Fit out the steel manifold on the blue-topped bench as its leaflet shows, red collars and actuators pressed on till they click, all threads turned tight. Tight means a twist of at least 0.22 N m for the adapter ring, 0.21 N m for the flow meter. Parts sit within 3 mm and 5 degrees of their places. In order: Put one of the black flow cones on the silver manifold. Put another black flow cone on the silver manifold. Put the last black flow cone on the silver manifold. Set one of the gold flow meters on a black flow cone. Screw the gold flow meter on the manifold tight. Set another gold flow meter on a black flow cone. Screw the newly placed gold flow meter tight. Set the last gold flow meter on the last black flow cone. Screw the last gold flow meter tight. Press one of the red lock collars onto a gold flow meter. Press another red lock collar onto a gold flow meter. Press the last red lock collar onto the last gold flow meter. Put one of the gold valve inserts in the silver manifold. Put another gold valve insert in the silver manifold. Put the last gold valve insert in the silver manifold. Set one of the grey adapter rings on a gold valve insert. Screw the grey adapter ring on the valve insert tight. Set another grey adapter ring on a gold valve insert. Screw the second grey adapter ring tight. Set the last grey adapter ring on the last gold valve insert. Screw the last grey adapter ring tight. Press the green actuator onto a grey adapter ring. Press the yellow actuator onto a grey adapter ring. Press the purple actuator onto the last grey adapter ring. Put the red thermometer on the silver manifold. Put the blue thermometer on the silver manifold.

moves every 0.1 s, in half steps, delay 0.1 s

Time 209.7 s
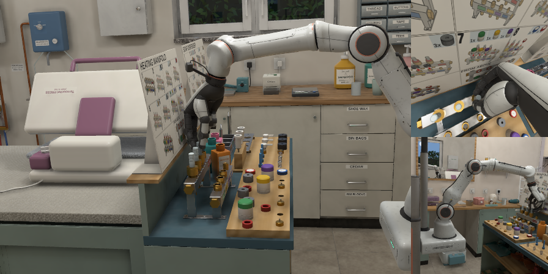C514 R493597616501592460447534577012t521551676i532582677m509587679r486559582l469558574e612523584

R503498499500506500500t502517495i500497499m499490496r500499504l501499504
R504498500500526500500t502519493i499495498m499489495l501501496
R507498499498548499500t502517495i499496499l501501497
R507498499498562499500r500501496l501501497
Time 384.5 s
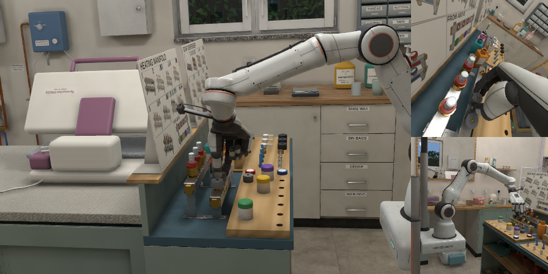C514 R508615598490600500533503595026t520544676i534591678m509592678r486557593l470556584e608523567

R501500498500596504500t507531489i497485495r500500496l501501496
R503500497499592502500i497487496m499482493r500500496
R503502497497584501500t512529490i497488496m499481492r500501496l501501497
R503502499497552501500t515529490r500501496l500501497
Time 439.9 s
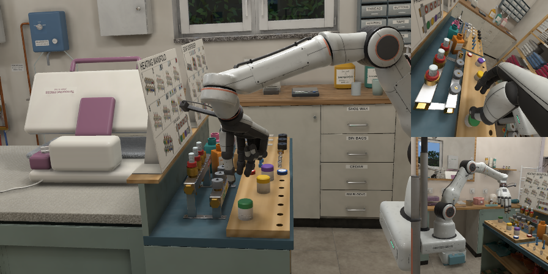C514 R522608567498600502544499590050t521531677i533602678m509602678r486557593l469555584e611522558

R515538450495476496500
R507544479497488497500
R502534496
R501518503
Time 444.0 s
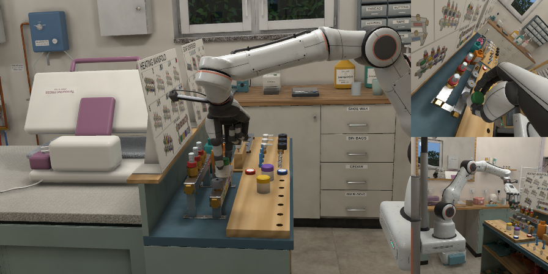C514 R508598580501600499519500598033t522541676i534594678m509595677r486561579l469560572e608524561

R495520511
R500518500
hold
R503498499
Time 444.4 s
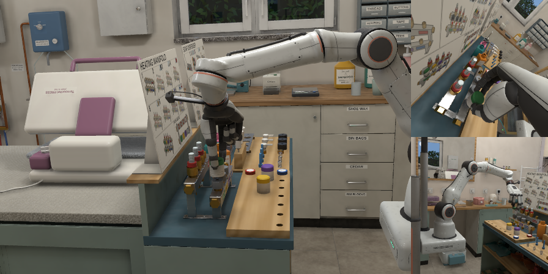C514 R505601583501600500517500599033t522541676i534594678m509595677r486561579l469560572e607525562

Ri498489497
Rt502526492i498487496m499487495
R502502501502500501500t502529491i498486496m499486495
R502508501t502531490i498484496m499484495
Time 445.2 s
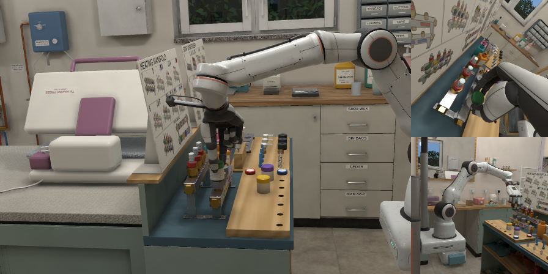C514 R505603583500600501517499599032t522541676i533594678m508594678r486561579l469560572e607525562

R501508503
R501508503
R502512501
R502516501
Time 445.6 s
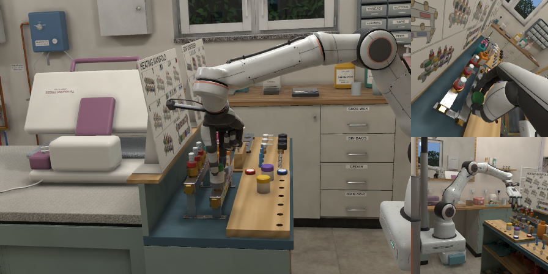C514 R505605583500600501517499599032t522541676i533594678m509594678r486561579l469560572e606525562

R502522501
R504528502
R504528500
R503528499
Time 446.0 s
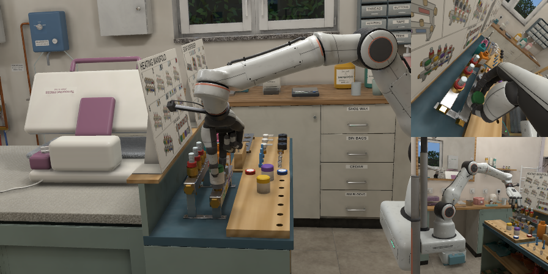C514 R505606583499600501517499599032t521540676i533593678m509594677r486561579l469560572e607525562

R502528501
hold
R502518501
R502508501
R502498501
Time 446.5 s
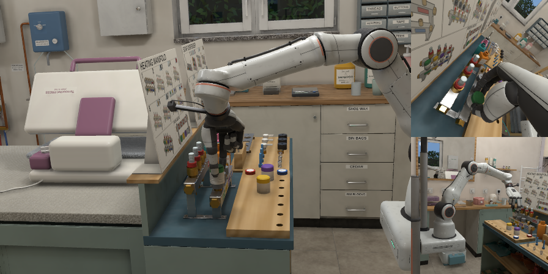C514 R505606583499600501517499599032t521541676i533593678m509594677r486561579l469560572e607525562

R502490501
R504490502
hold
hold
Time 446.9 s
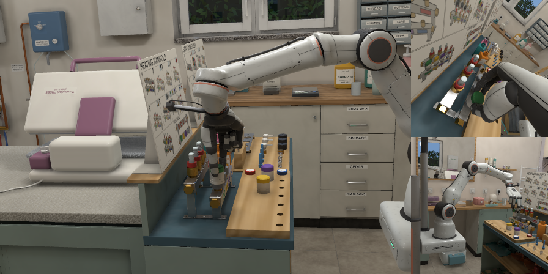C514 R505606583500600501517499599032t522541676i533594678m509594677r486561579l469560572e607525562

R502494501t501516496i499492498m500492497
R502498501499498502500t499500500i500499500m500499500
R502498501500496500500t500499500i500501500m500501500
R502492501t500499500i500502500m500502500
R503474499t500499500i500502500m500502500
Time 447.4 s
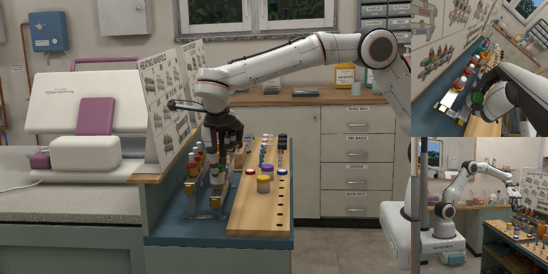C514 R505606583500600501515499599036t522538677i534595678m509596678r486561579l469560572e607525562

R507454503499498502500t500498500i500502500m500502500
R529456519499492502500t500492500i500506500m500507500r500498505l501497503
R553476535500486500500t500493500m500505500l500498504
R575510549500482500500r500497510l501497508
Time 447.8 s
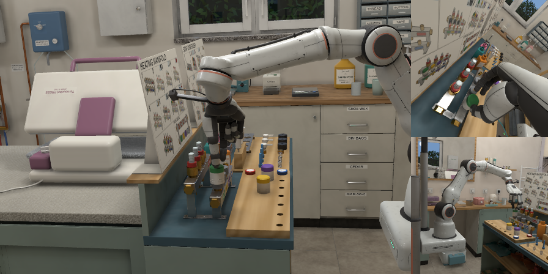C514 R509598586500600501511499599046t521533677i534600678m509601678r486560582l469558574e616520564

R586538558501478498500r500499506l500499505
R592552560501476498500r500500505
R592550560500478500500r500500503l501500502
R587546556500480500500r500500503l501500502
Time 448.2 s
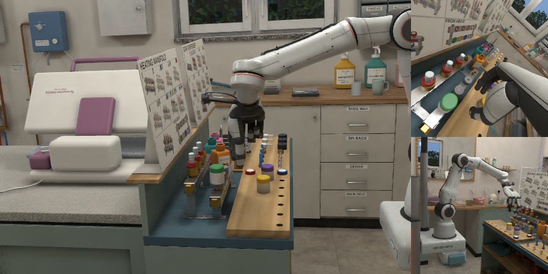C514 R527606598500600500493500600051t521531676i534602678m509602678r486558590l469556580e637512568

R574540546500482500500l501500502
R550536532501488498500r500499502l500500503
R527530518503494499500
R512518507503498499500
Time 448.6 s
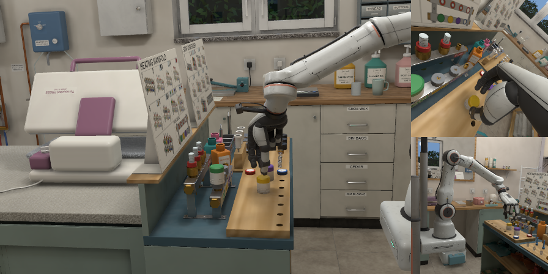C514 R541615607500600499481501598051t521531676i534602678m509602678r486558593l469556583e647511569

Rr500500501l501499501
hold
hold
R500500500
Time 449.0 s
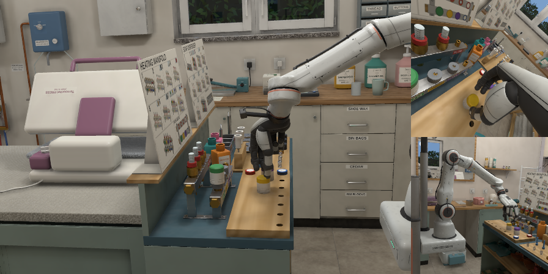C514 R542617607500600500481500598051t521531676i534602678m509602678r486557594l470555585e647510569

hold
R500500500
R500500500
R500500500
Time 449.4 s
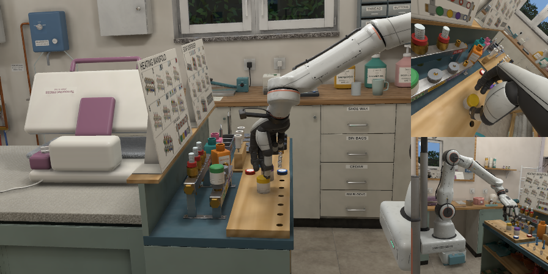C514 R542617607500600500481500598051t521531676i534602678m509602678r486557594l470555585e647511569

hold
hold
R500510500
R500520500
R500524500
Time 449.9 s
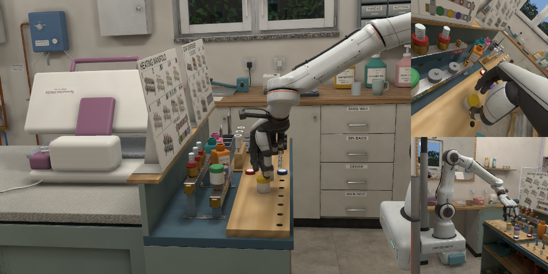C514 R541619607500600500481500598051t521531676i534602678m509602678r486557594l470555585e646511569

R501520498
R503520499
R502518501
R502510501
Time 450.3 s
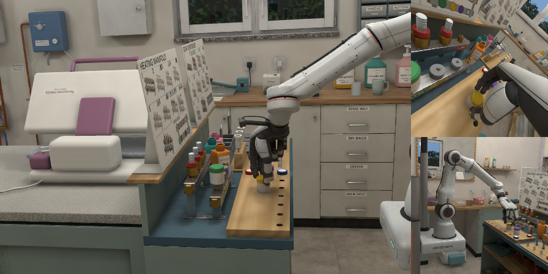C514 R541624607501600500481500598051t521531676i534602678m509602678r486557594l470555585e643511569

hold
hold
hold
hold
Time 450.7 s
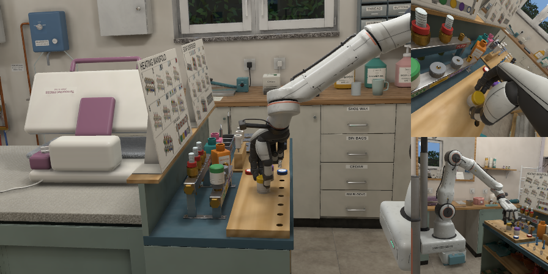C514 R541624607500600500481500598051t521531676i534602678m509602678r486557594l470555585e643511569

hold
R502498501
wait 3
Rt500505500i500494500m500494500
R502500501500502500500t500511500i500489500m500489500
Rt500504499i500497499m500498499r500500499l500500499
R500498500500502500500t501512497i499495498m500496498r500500497l500501497
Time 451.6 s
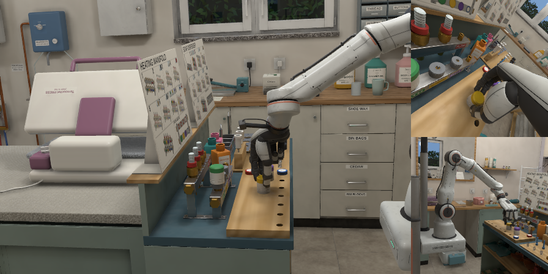C514 R542624607500600500482500598037t521537677i534595678m509595678r486557594l470555585e643511569

Rt502521494i498491497m500492496r500500496l501500496
R500498500500502500500t502528492i498486497m500487496r500500496l501501496
Rt502525493r500500496l501501496
R502498501500502500500t502527492i498484496m499486495r500500496l501501496
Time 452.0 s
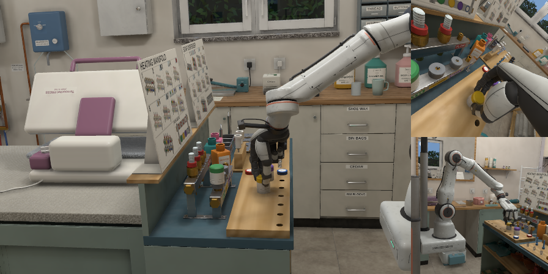C514 R541624607500600500483500599033t521541675i533595678m509595677r486557589l470556580e643511569

Rm499485495r500501496l501501497
R502498501500502500500r500501496l500501497
Rm500486495r500501496l500501497
R502492501
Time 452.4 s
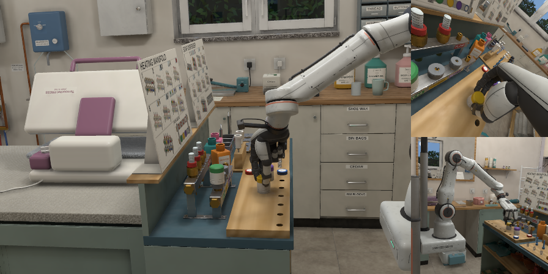C514 R541624607501600500485500599032t521541676i533594678m508594677r486558584l470558575e642511569

R500476500t503527492i498486496m500487496r499501497l500501497
R496460498500498500500
R476450494500490500500
R453444489500480500500t503525492i499487496m500488495r500502498l500501499
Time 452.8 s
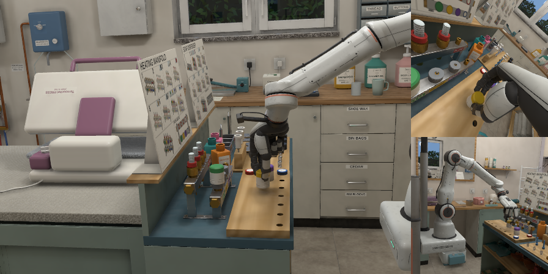C514 R539617606500600500481500598033t521541676i533594678m509594677r486558581l469559573e645511569

R432442482498472499500
R421442477498466499500t502524493
R414440477499464502500
R414442477499464502500
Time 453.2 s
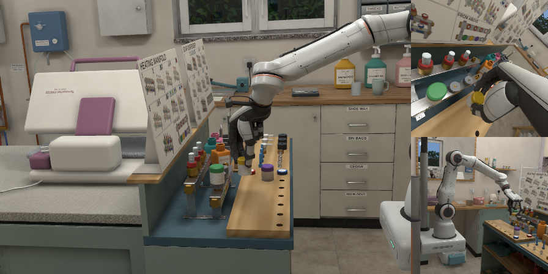C514 R525606602502600500462501592033t521540676i534593677m509594677r486560580l469560572e641511569

R424452479499466502500
R438470483500472504500
R464498492500484504500
R490520498
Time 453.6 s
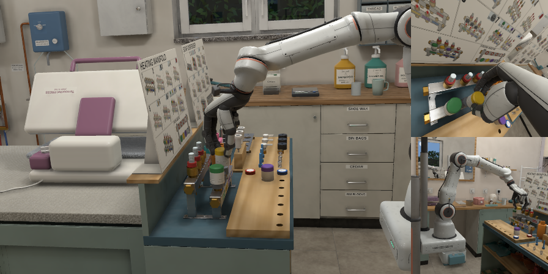C514 R509598598502600501441501581033t521540676i534593677m509594677r486560580l469560572e633513569

R502520501
Rt503525493i498488497r499501500
hold
hold
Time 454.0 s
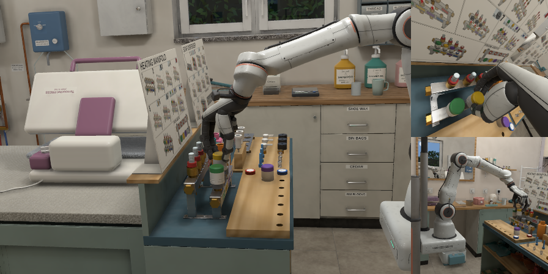C514 R508601598501600500441500581033t522540676i534594678m509594677r486561580l469560572e633513569

R502504501t503527491i498487496m499487495
R501508503t503529491i497485496m499486495
R501508503
R502506501
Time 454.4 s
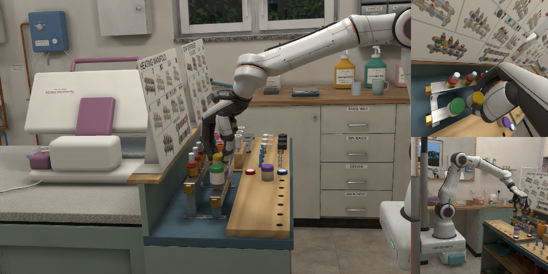C514 R508603598501600500441500581032t522540676i534594678m509594677r485561580l469560572e632513569

R502508501
R502510501
R502508501
R502508501
